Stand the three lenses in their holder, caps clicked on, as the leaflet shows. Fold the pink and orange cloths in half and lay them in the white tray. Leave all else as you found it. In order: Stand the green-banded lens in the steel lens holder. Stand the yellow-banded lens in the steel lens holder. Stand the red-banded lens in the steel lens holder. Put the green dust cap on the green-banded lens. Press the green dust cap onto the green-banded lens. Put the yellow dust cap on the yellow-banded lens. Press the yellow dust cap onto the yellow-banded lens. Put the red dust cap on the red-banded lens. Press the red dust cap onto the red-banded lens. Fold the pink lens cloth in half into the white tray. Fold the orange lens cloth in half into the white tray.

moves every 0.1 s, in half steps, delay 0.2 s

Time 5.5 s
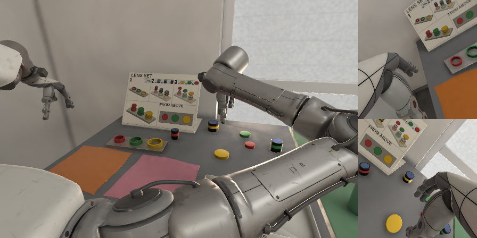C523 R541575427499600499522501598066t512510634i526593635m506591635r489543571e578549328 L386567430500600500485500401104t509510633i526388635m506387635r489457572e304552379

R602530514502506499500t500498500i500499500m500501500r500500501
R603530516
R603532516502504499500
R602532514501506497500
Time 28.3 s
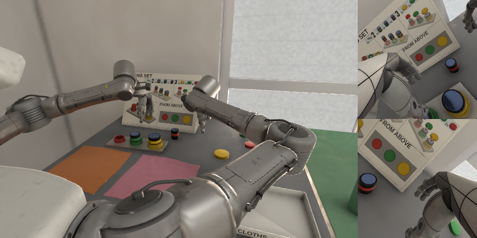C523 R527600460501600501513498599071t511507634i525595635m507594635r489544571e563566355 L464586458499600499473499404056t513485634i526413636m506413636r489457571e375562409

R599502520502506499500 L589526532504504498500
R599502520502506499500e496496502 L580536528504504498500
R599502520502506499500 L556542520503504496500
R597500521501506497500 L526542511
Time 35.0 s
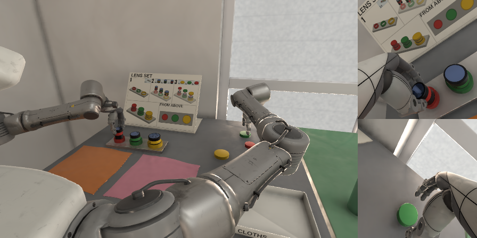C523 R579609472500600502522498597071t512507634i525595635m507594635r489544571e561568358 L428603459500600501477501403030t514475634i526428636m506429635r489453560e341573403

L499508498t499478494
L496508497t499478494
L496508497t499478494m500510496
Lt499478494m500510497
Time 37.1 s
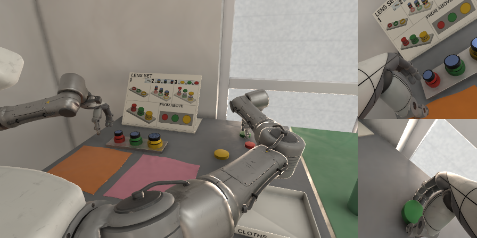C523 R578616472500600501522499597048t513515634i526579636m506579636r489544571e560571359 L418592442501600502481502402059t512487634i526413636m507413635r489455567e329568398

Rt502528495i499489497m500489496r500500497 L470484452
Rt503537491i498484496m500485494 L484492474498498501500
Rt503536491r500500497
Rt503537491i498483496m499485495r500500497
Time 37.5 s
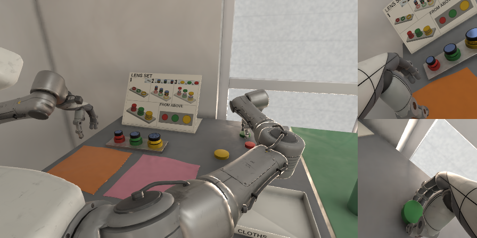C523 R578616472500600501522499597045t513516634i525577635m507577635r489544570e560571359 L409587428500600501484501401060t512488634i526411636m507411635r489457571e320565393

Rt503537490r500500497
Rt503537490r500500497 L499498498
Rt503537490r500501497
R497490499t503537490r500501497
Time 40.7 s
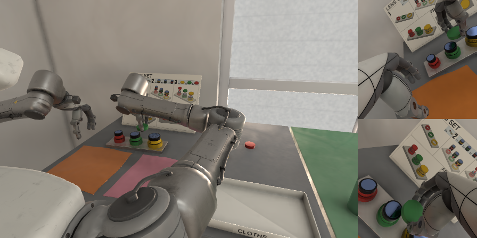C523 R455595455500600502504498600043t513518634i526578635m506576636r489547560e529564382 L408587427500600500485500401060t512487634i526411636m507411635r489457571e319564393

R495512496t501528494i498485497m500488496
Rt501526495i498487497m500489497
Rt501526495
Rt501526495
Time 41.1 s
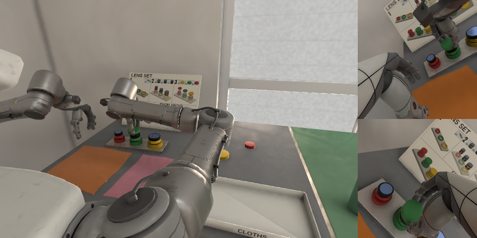C523 R448599454500600502503498600043t513517634i526578636m507576636r489547560e525567384 L408587427500600500485500401060t512487634i526411636m507411635r489457571e319564393

Rt501526495m499489496
R504498498t501526495
R506498499t501526494
Rt501526495 L501498497
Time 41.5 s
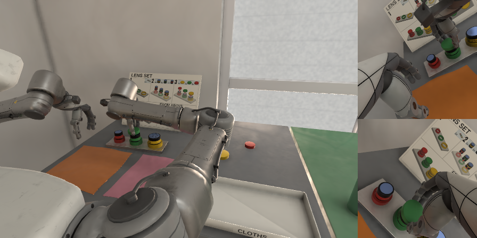C523 R448599454500600502503498600044t513517634i526578636m507577636r489547560e525567384 L408587427500600500485500401060t512487634i526411636m507411635r489457571e319564393

Rt501526495
Rt502529493i498485496m500488496
Rt502532492i498483496m500486495
Rt503536490i498481495m500484494
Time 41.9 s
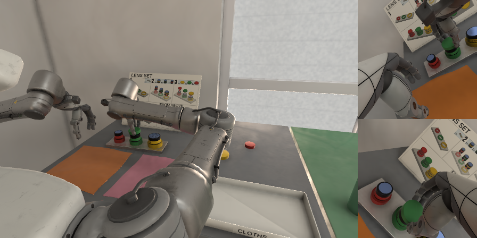C523 R449599454500600502503498600044t513517634i526578636m507576636r489547560e525567384 L408587427500600500485500401060t512487634i526411636m507411635r489457571e319564393

R502502499499500503500t503536490
R503508501497500504500t502535490i498482495
R504510503497500504500t501527494i498486496m499489496
R502510499t501526495i498487497m499489497
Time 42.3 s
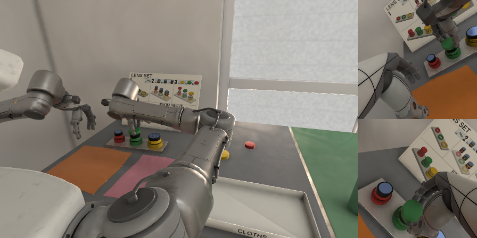C523 R449600454499600501503499600043t513518634i526577635m507576635r489547560e525567384 L408587427500600500485500401060t512487634i526411636m507411635r489457571e319564393

R501510497t501526495
R501510497500500500500t501526494
R501510497t501526494
R501510497t501526494m500489496
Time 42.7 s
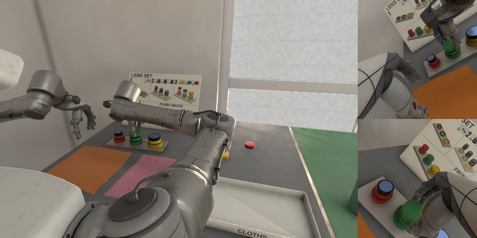C523 R449602454498600500503500600044t513517634i526578635m506576636r489547560e526569384 L408587427500600500485500401060t512487634i526411636m507411635r489457571e319564393

R501506497t501527494i498486497m500488496
Rt502530493i497484496m500487495
Rt502533492i497482496m500485495
Rt503536490i497481495m500484494
Rt502532492i498483496m500486495
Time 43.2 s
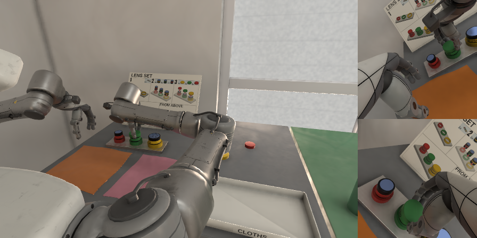C523 R449604454498600500503500600043t513518634i526578635m507577636r489547560e526570384 L408587427500600501485500401060t512487634i526411636m507411635r489457571e319564393

Rt501515498i499492499m500493498
R501500497t500499500i500501500m499500500
R501498497m500501500
Ri500501500m500501500
R503496496t500500499i500501500m500501500
R503494496t500499500i500502500m500502500
R502480499502500499500t499495500i500507500m500506500r500499502
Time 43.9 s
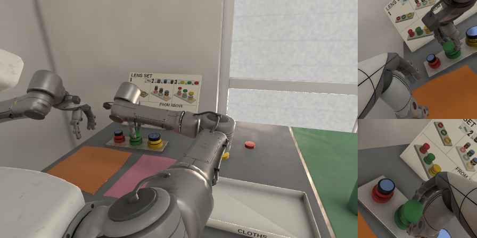C523 R449603454498600500503500600047t513515634i526580636m507578636r489547560e526570384 L408587427500600500485500401060t512487634i526411636m507411635r489457571e319565393

R500462500504500498500t499493500i500509499m500512499r500498505
R501460515508500498500t499496500i500508500m500509499r500499505
R501474536512500498500t500499500i500504500r500499506
R502496542512500498500t500502500m500501500r500499505
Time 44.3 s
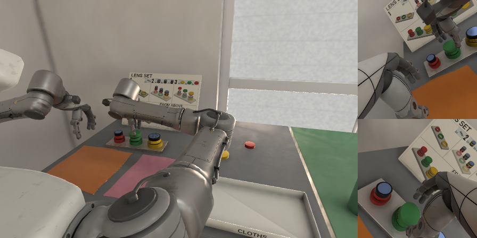C523 R449598455499600502503498600061t512510634i526587635m507587635r489546563e525568384 L408587427500600500485500401060t512487634i526411636m507411635r489457571e319564393

R501510536511500499500r500498505e490504503
R502516521t500502500e496510500
R501516506r500499502e497514499
R501518497
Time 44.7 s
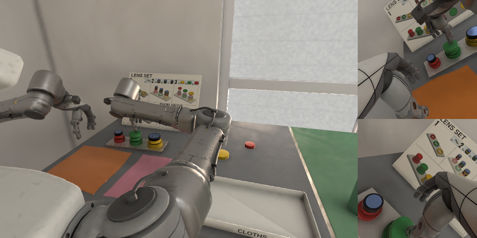C523 R449598464500600509503491600062t512511634i526590635m507590635r489544570e523567385 L408587427500600500485500401060t512487634i526411636m507411635r489457571e319564393

R501524497
R502530499t500500501
R502534499
R502534499
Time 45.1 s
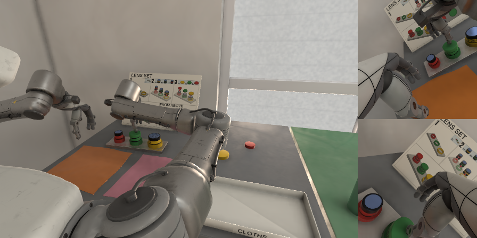C523 R449599464500600509503491600061t513513633i526590635m507590635r489543571e522568385 L408587426500600501485501401060t512487634i526411636m507411635r489457571e319564393

Rt500498501
R501524502
R501510502
R502494499t499497501
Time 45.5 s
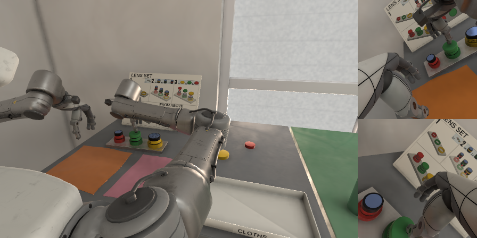C523 R449600464500600508503492600060t513514633i526590635m507590635r489543571e522568385 L408587427500600501485501401060t512487634i526411636m507411635r489457571e319564393

R501478497
R502474495t500499501 L502496495500500500500
Rt500501500
hold
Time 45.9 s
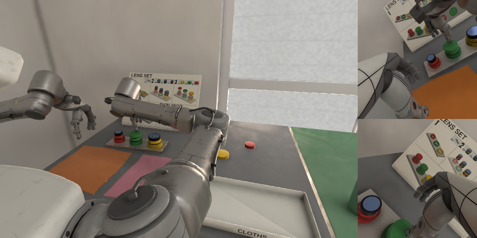C523 R449597464500600509503491600063t512511634i526590635m507590635r489543571e522567385 L408587427500600500485500401060t512487634i526411636m507411635r489457571e319564393

hold
R520498492t500499499i500502500m500502500
R543498482500502500500t499495499i500505500m500505500
R569498473498504501500t499492500i500508500m500509500e558498474
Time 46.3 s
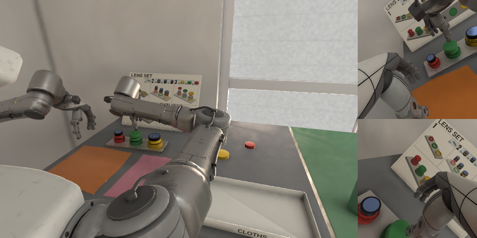C523 R450596464500600510503490599062t512512634i526590635m507590635r489543571e522566385 L408587427500600500485500401060t512487634i526411636m507411635r489457571e319564393

R584498467498506501500t499493500m500507500
R593496462498506501500
R597498460497506499500
R599498461497506499500
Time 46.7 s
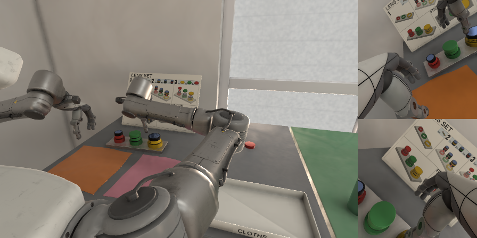C523 R464596458500600509506491599078t511504634i526598635m507598635r489543571e534566380 L408587427500600500485500401060t512487634i526411636m507411635r489457571e319564393

R599498461496506500500e572496444
R599498461496506500500e570488440
R598496462
R598498462496504500500 L499498498
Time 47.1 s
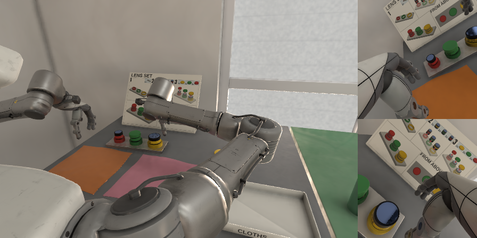C523 R485596450500600508510492599078t511504634i526598635m507599635r489543571e550567368 L408587427500600500485500401060t512487634i526411636m507411635r489457571e319564393

R598496462496506500500
R598500462497506499500
R596498463497506499500
R596496463497506499500e546480428
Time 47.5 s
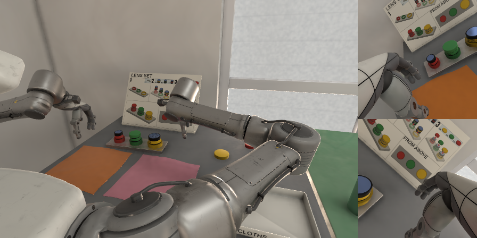C523 R506596442500600506514494599079t511504634i526598635m507599635r489543571e564565354 L408587427500600500485500401060t512487634i526411636m507411635r489457571e319565393

R595498461497506499500
R595504461498506501500
R591514463496506502500
R575536472497506499500
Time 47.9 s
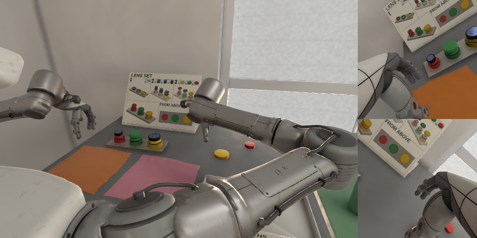C523 R527596435501600504518496598079t511504634i526598635m507599635r489543571e574561338 L408587427500600500485500401060t512487634i526411636m507411635r489457571e319564393

R554556478497506499500
R527558488
R509544495
R499522498500502500500
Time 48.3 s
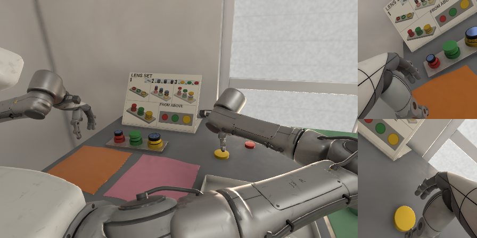C523 R542605429500600502522498598079t511504634i526598635m507599635r489543571e580561325 L408587427500600500485500401060t512487634i526411636m507411635r489457571e319564393

hold
hold
hold
hold
R496498497
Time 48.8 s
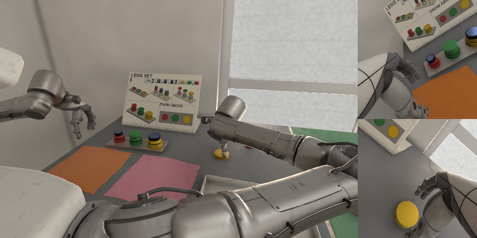C523 R542609429500600502523498597079t511504634i526598635m507599635r489543571e580563324 L408587427500600500485500401060t512487634i526411636m507411635r489457571e319564393

R495498498
hold
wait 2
R498512501t501504500i500497500m500496500
R498528501t501505500i500495500m500495500
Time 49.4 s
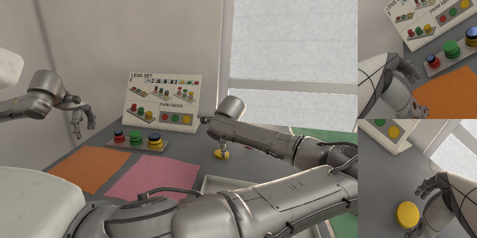C523 R542610429500600502523498597079t511504634i526598635m507599635r489543571e580563324 L408587427500600500485500401060t512487634i526411636m507411635r489457571e319564393

R498534501t501505500m500495500
R496530502t501505500i500495500m500495500
R496516502t501505500i500495500m500495500
Rt501505500i500495500m500495500
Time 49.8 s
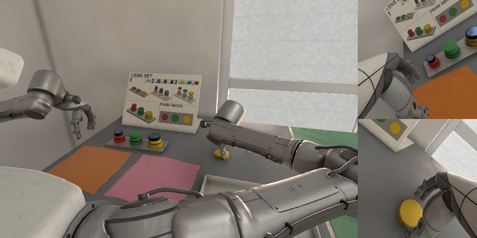C523 R542614429500600502523498597070t512508634i526594635m507594635r489543571e580566325 L408587427500600500485500401060t512487634i526411636m507411635r489457571e319564393

R499502498i500495500m500495500
Rt501505500i500495500m500495500
Rt501506500i500495500m500495500
Ri500495500m500495500
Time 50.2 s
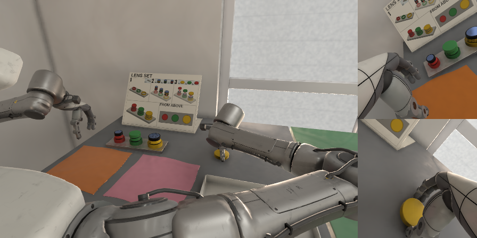C523 R542616430500600501523499597062t512510634i526588635m507588635r489543571e580567325 L408587427500600500485500401060t512487634i526411636m507411635r489457571e319564393

Ri500495500m500495500
Ri500495500m500495500
Rt500502500i500499500m500495500
Rt501509500i499497499m500498499
